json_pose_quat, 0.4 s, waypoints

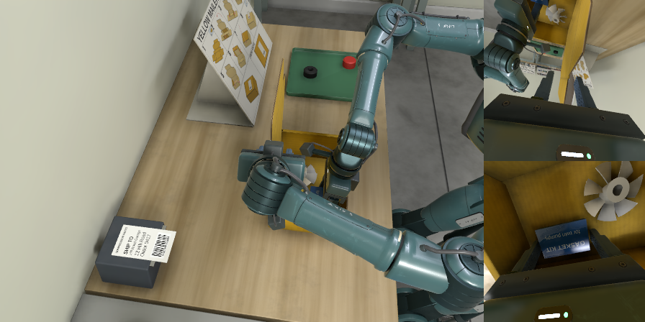R 443 118 17, 21 0 -98, 1 -100 0, 93. L 556 208 247, 2 -87 -49, 100 2 1, 40. Base. Camera 504 871 909, 12 -69 -72, -99 -17 0
{"right": {"position": [0.443, 0.118, 0.017], "rotation": [0.001, 0.995, 0.003, 0.104], "gripper": 0.093}, "left": {"position": [0.556, 0.208, 0.247], "rotation": [0.361, 0.606, 0.616, -0.350], "gripper": 0.040}, "base": [0.000, 0.000, 0.000]}

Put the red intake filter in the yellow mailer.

{"right": {"position": [0.439, 0.115, 0.087]}}
